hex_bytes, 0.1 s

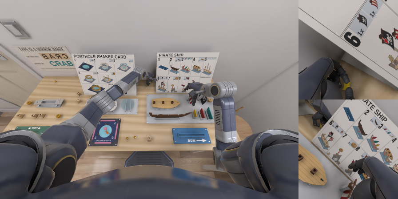R 255 524 350, 0 100 0, -18 0 98, 96, tips 15 -12 123, 21 106 124, 4 106 125, -13 107 122, -28 104 102. L 5 657 572, 0 100 0, -48 0 -88, 2, tips 18 -34 106, 19 -58 108, 7 -43 69, -10 -40 61, -21 -40 55. Base. Head 0 58. Camera 666, 0 85 53, 100 0 0

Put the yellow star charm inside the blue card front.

80080080080080080000080080080080080080080080080080080080080080080083A8CD796800800800FFF8008008008008008008008007F28008007F37FB8037EE800800800800800
